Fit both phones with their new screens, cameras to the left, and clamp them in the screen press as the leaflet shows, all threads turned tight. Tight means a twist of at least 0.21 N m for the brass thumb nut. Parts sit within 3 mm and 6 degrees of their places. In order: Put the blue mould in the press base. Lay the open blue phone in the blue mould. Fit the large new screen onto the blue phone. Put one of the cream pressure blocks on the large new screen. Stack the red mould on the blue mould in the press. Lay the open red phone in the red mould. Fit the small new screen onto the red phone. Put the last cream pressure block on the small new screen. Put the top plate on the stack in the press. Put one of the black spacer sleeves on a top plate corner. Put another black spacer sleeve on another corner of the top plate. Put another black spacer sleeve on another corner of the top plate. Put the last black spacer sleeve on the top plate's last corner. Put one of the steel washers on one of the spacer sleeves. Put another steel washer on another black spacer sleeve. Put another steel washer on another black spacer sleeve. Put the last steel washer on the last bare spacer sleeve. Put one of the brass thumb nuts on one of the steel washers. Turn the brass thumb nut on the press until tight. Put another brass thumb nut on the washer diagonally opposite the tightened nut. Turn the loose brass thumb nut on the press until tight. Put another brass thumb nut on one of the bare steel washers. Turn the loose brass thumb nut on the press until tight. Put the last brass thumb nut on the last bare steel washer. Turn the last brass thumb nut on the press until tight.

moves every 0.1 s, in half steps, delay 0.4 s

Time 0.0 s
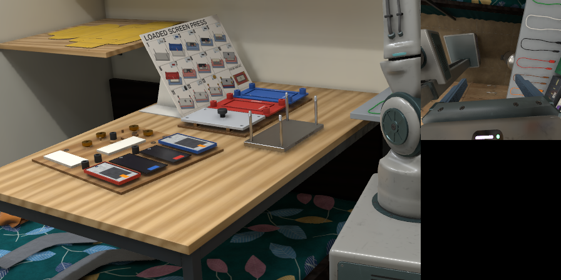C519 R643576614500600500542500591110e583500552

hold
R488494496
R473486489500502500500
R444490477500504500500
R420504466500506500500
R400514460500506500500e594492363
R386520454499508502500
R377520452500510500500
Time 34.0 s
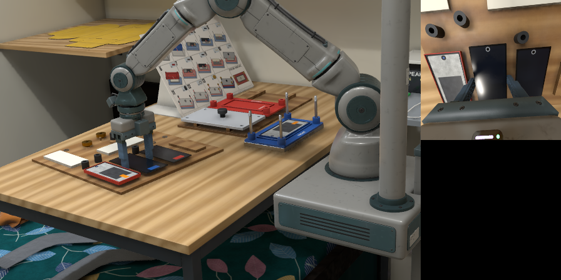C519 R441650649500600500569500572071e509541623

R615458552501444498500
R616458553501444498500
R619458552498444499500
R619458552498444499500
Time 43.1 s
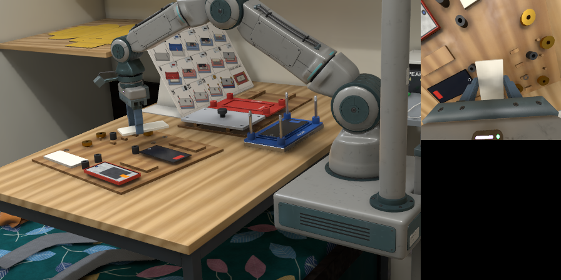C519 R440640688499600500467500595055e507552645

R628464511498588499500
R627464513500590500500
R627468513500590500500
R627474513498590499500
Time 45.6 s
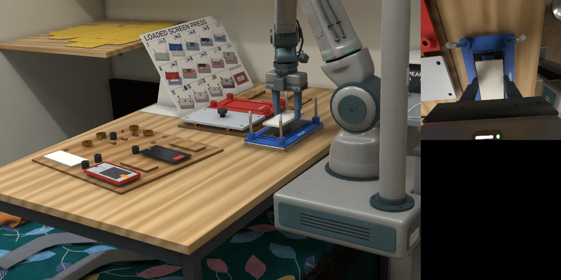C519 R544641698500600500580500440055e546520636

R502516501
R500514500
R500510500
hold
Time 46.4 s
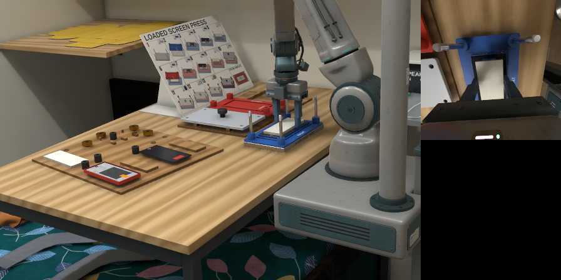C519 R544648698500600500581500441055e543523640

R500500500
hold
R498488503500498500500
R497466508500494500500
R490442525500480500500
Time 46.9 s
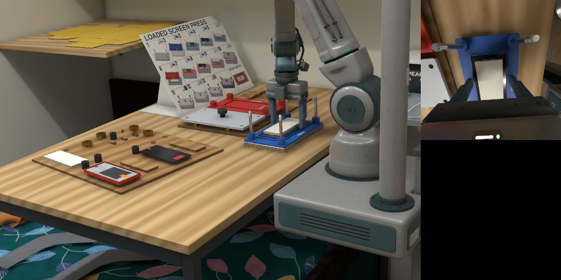C519 R545648698500600500581500441082e543523640

R480422548500462500500
R470418571500446500500
R462426587500434500500
R457448601501424498507
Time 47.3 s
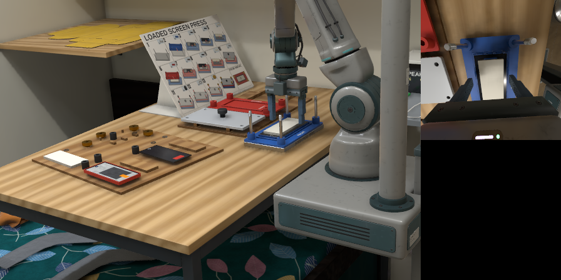C519 R543641700500600500584500446082e546521638

R454476611500416500500
R450500616500412500500e467556588
R450518619500410500500
R449528617500410500500
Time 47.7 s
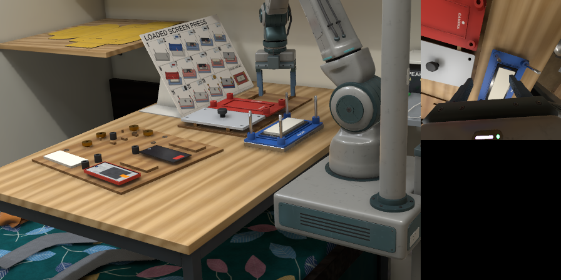C519 R536626718500600500599500489083e546523643

R453530613502414501500
R459528595502426501500
R470520568502448501500
R482512539502470501500
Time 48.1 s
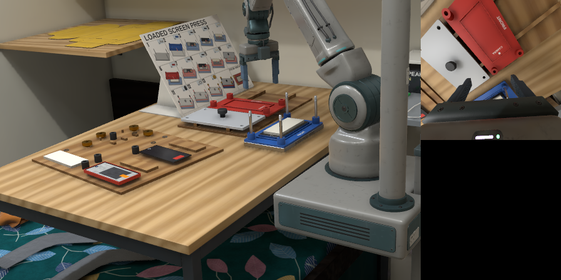C519 R527628739501600499590500544089e541532657

R492504517502488501500
hold
R500500500500500500500
hold
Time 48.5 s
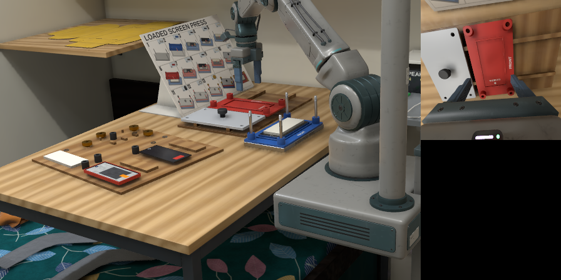C519 R519632757500600500561500579089e540547674

hold
R498524503
R495548506
R494568508
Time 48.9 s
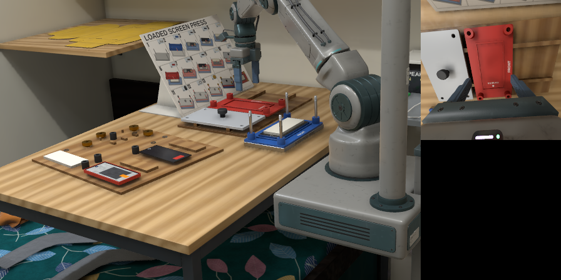C519 R519633758500600500558500581089e540549676

R494568508
R496552505
R499532502
R502512501
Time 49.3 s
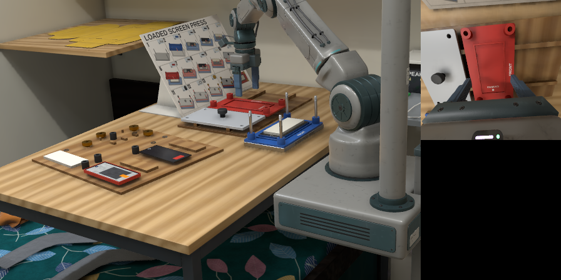C519 R518641759500600500558500581089e539553678

hold
hold
R501500498500500500460
R501500498500500500460
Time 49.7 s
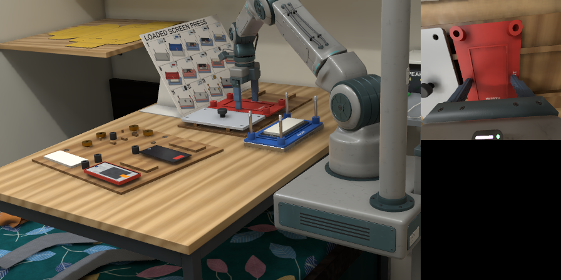C519 R518649759500600500558500581089e538557680

R500502500500500500460
R500502500500500500490
R500502500500500500490
R500502500500500500490
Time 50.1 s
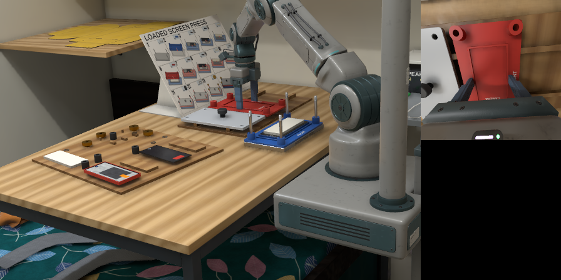C519 R518649759500600500558500581078e538557681

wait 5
R502478494500504500500
R505452484500510500500
R510422467500522500500
R517408450500534500500
R525408433500546500500e505420425
R530418419500556500500
R534444405500566500500
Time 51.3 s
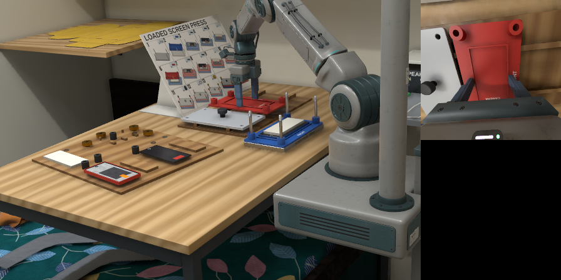C519 R519645758500600500561500579079e538554679

R537468394500574500500
R540486387498578499500
R543494384498580499500
R545498380500582500500
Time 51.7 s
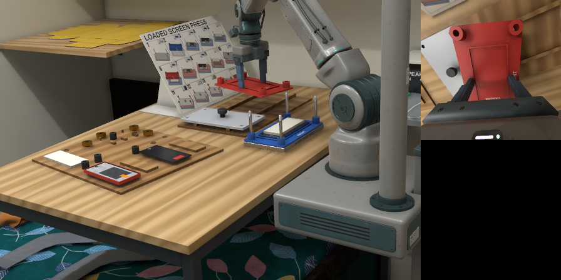C519 R523627745500600500583500556079e540538664

R544498382500582500500
R541500390497578500500
R535506403497568500500
R526508431498548499500
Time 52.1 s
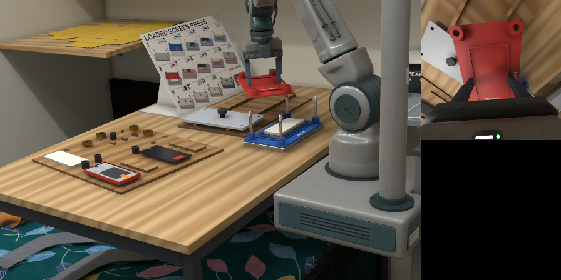C519 R531623722500600500600500505079e544524645

R515508458500528500500
hold
R501502496
R500498500498500499500
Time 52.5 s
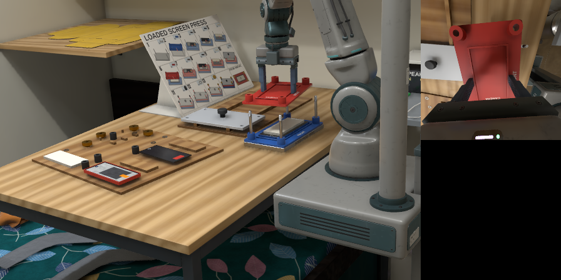C519 R540624699500600500587500451079e555515628

hold
R500498500500500500500
hold
R500500500
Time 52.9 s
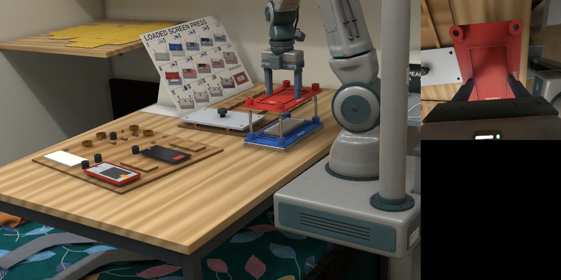C519 R542625694500600500580500441079e559514625

R499502502
R499504502
R500508503
R502512501
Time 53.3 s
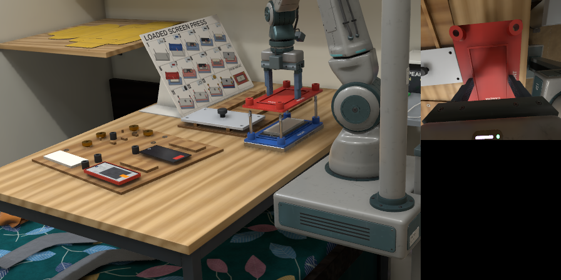C519 R542625694500600500580500440079e558514625

R500514500
R500512500
R500508500
hold
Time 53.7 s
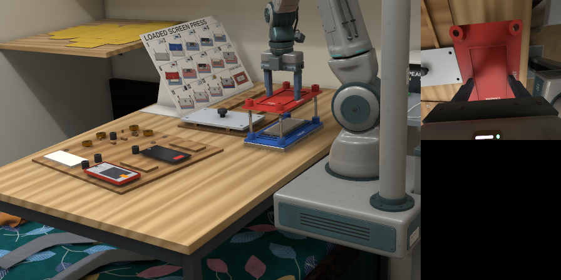C519 R541626694500600500580500440079e557514626

hold
hold
R500514500
R500530500
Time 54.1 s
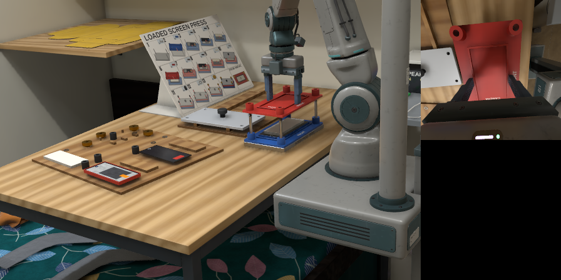C519 R541629694500600500580500441079e555515627

R500546500
R500550500
R499550502
R499542502
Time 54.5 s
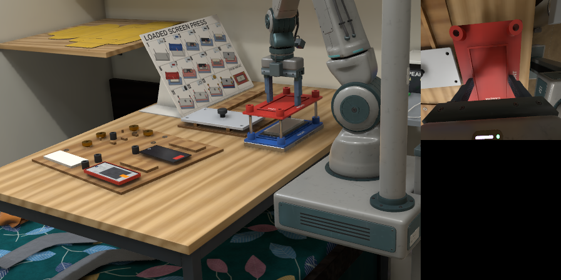C519 R542631694500600500580500441079e555515628

R499528502
R499514502e485508509
Re490506503
hold
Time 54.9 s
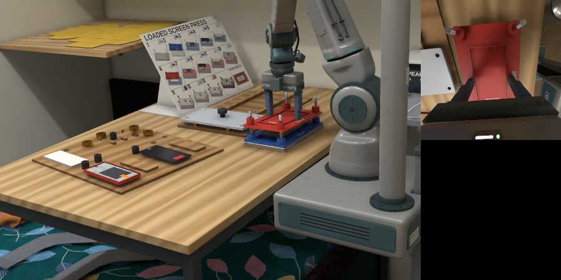C519 R542641694500600500580499441079e548519633

hold
hold
R499502502499500502510
R499502502499500502509
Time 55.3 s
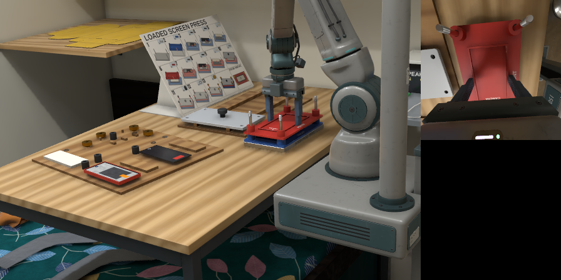C519 R542644694500600500580500440079e545520635

R500502500
hold
R498490496
R497470495500498500500
R481450488500492500500
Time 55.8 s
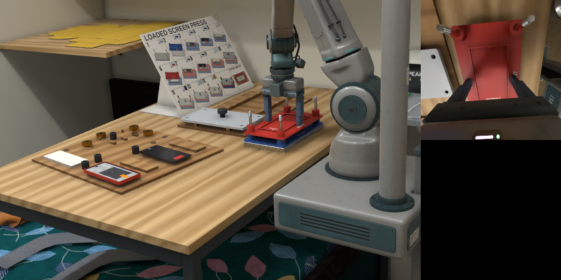C519 R542644695500600500580500441088e545520636

R457442477500484500500
R430448463500476500500
R408456449500468500500
R395464443498462499491
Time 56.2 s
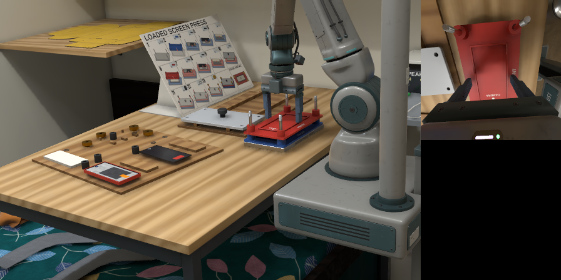C519 R541640694500600500581500441088e547519634

R390468442498460499500
R389478441500462500500
R390488439500462500500
R390500439500460500500
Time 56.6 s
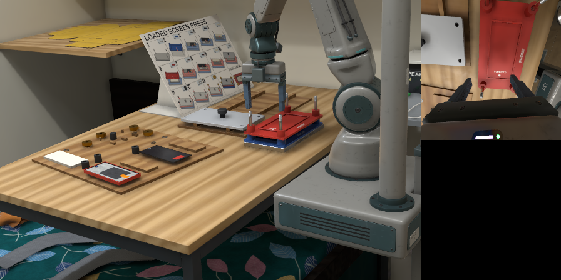C519 R525630685500600500591500458088e553515624

R387512440499460502500
R387518440499460502500
R387518440499460502500
R387518440502460501500
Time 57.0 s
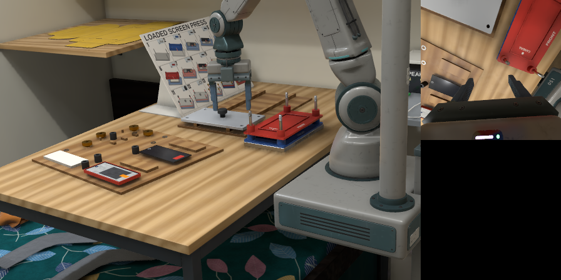C519 R502626673501600500599499485079e550516620

R387518440502460501500e434534481
R387518440499460502500
R387518440499460502500
R389518441499460502500
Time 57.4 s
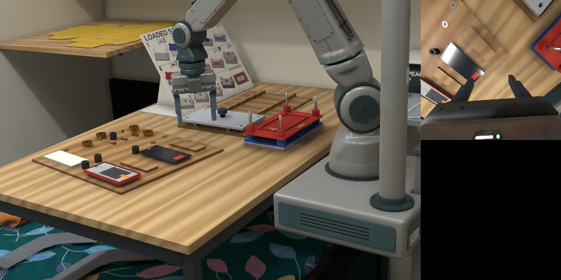C519 R478629661501600500599499515079e538520617

R390518439500460500500
R392516441500462500500
R395516443500462503500
R412514454500468503500
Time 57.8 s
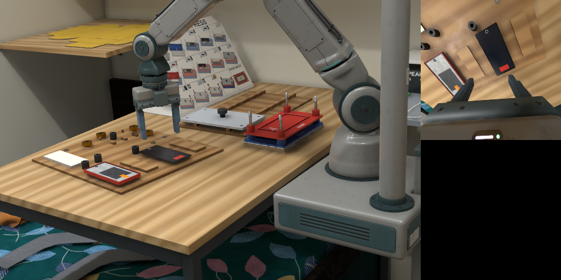C519 R455633648500600500591500542079e524528614

R437510466499478502500
R465506480499488502500
R486502492
hold
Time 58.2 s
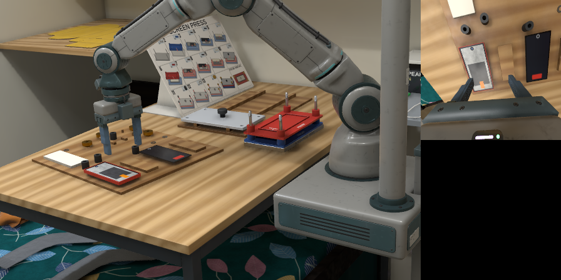C519 R432637636500600500575500566079e510539613

hold
hold
R502520504
R502542504
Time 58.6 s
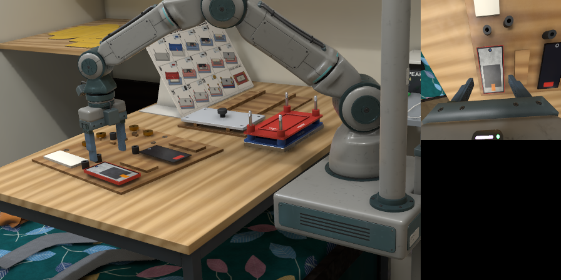C519 R426638632500600500570500571079e504545612

R502554504
R500548503
R502536501
R500522500
R500510500
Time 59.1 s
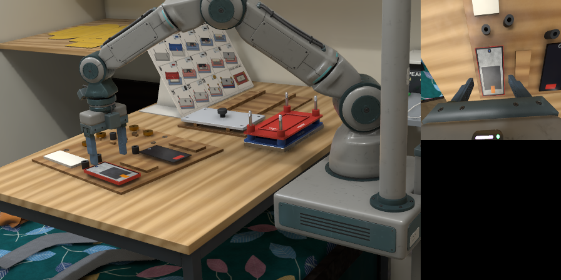C519 R426642633500600500570500571079e503546612

hold
hold
R502500501501500498460
R500500500501500498460
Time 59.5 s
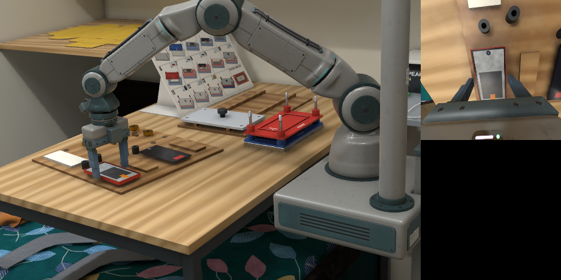C519 R426650633500600500570500571079e501549613

R500500500500500500460
R500500500500500500490
R500500500500500500490
R500500500500500500490
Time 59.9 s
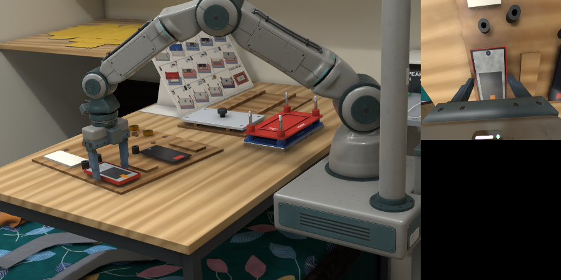C519 R426650633500600500570500571072e501549613

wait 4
R508482509500494500500
R520466523500490500500
R541456552500480500500
R558460578500468500500
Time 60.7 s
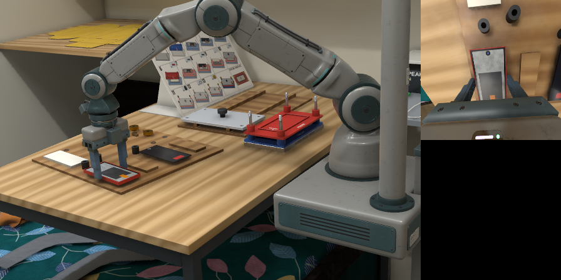C519 R426650633500600500570500571070e501550613

R570466595500460500500
R577472603500458500500
R581474604498458499500e547466550
R581476607498456499500
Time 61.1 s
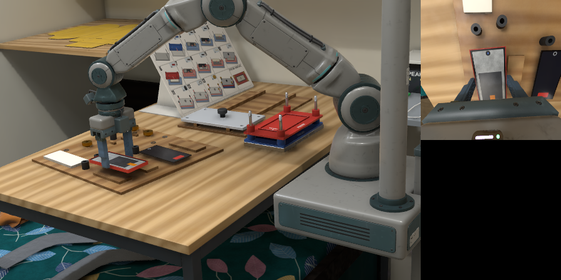C519 R432644640500600500562500579070e505545615

R580476606500456500500
R580476606500456500500
R581474604501456498500
R582474602501456498500
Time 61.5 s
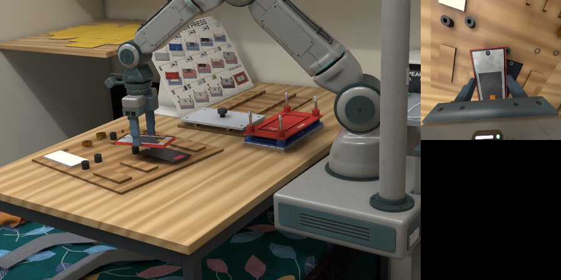C519 R450638664500600500531500595070e518535629

R589474587500456500500
R599476568500456500500
R613474537500456500500
R623474515501456498500
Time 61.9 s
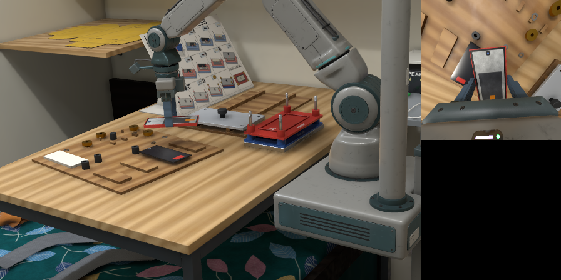C519 R465633683500600500504500600070e525531637

R630474500501456498500
R632478497498456499500
R632482497498454499500
R634488498498456499500
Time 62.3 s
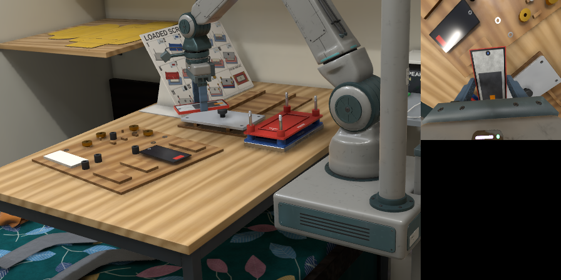C519 R486628695499600500472500596070e538526642

R629500497498456499500
R622514499498460499500
R600540499501466498500
R575560498501474498500
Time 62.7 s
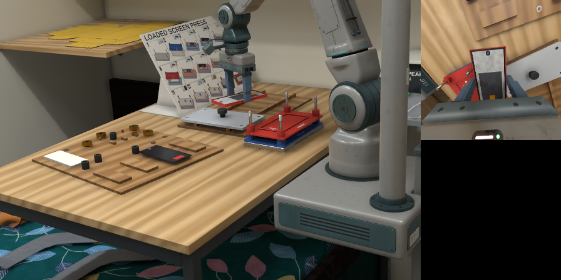C519 R514624695500600500443500582070e555518636

R545560497500484500500
R522544502500492500500
R507522501
hold
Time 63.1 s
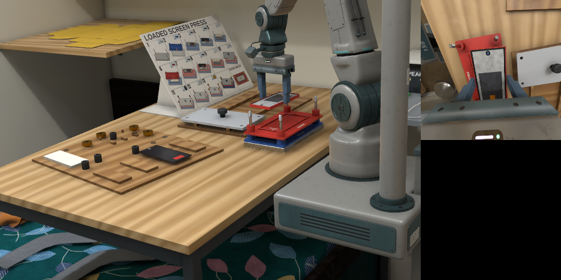C519 R538631694500600500422500562070e565515633

R500500500
hold
R500500500
R498504499
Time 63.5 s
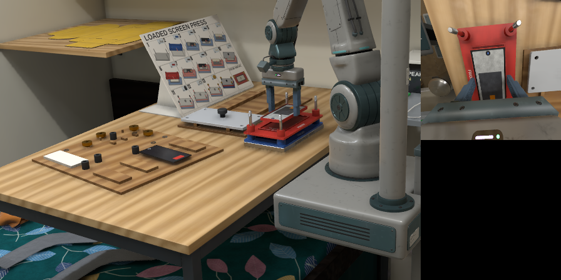C519 R541637694500600500420500559070e565516637

R498510499
R498516499
R500520497
R500520497
R498516499
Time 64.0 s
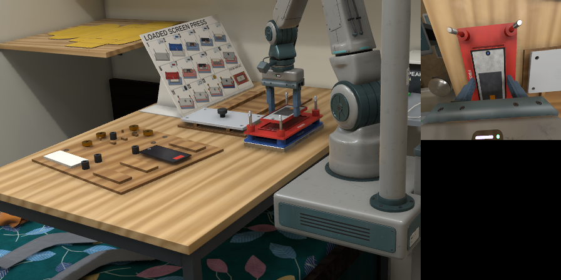C519 R541638694500600500420500560070e564516637

R500512500
R500508500
hold
hold
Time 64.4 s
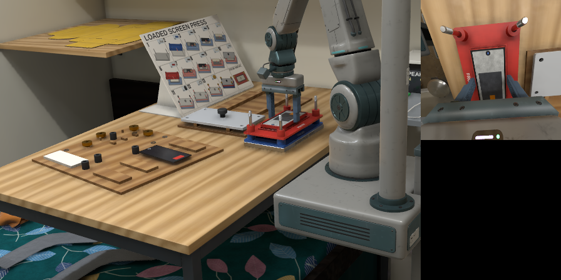C519 R541642694500600500420500560070e563517639

R500504500500500500510
hold
hold
hold
R498492499502502501500
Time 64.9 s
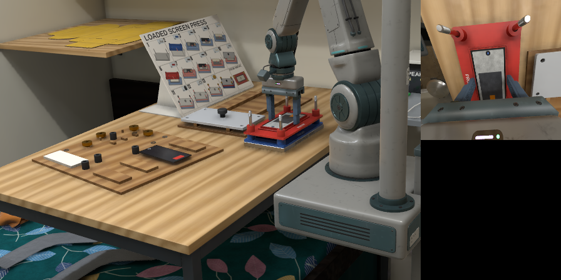C519 R541643694500600500420500559070e563517641

R494472498502504501500
R479452491502512501500
R454442481500528500500
R425446472500544500500
